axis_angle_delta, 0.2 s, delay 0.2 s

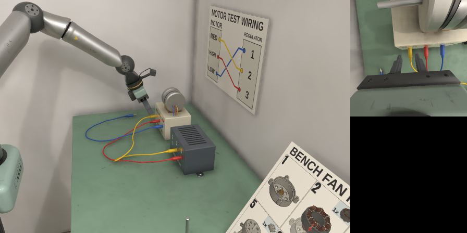R 338 -576 83, 1 -42 -91, -100 0 -1, 35. Camera -796 -330 606, 86 -28 -43, -30 -95 2

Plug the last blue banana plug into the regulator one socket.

position: 6.8 4.3 0.3; rotation: -0.09 0.23 0.97 2.2
